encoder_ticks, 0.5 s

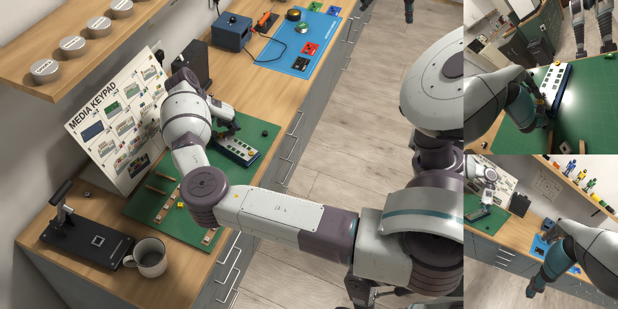R joints 102 132 -47 130 112 -70 12, 327 -562 405, 0 0 -100, 100 -9 0, 119, tips 21 -14 152, 30 130 154, 6 130 155. L joints 105 6 -85 62 115 -89 -92, 708 -169 41, 0 0 -100, 84 54 0, 7, tips 24 -37 133, 27 -76 135, 9 -54 79. Torso joints 439. Camera 261 696 1097, 27 -58 -77, -90 -43 1
3208,3546,1516,3524,3320,1248,2182,119,21,-14,152,30,130,154,6,130,155,3247,2112,1081,2754,3357,1037,1001,7,24,-37,133,27,-76,135,9,-54,79,439

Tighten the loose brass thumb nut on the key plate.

3209,3546,1512,3523,3319,1249,2180,119,21,-14,152,30,130,154,6,130,155,3262,2240,1033,2960,3272,1367,1491,7,24,-38,133,27,-76,135,9,-55,79,440
